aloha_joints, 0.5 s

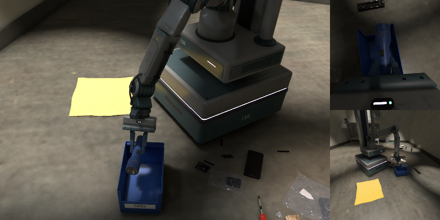R joints -38 66 -21 109 -54 -36 -143, 544 235 174, 29 38 -88, 79 -61 0, 29. Torso joints 19. Camera 887 943 1000, -41 -65 -63, -86 51 3
[-0.664, 1.151, -0.375, 1.895, -0.942, -0.626, -2.497, 0.27, 0.019]

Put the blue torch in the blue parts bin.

[-0.677, 1.149, -0.350, 1.843, -1.023, -0.603, -2.473, 0.18, 0.019]
